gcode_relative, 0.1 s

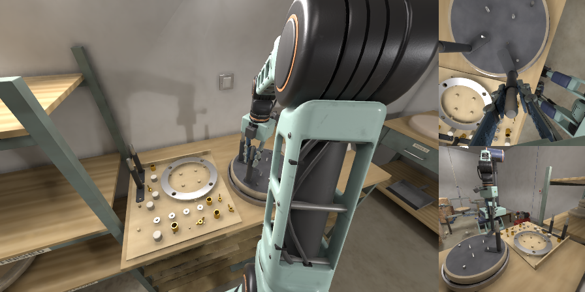R 430 -166 233, 1 2 -100, -87 -49 -2, 25. Base. Camera 2 108 680, 75 -25 -61, -31 -95 0

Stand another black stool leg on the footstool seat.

G91 G1 X-1.8 Y-13.0 Z-0.9 A0.0 B0.2 C1.7 S2.0
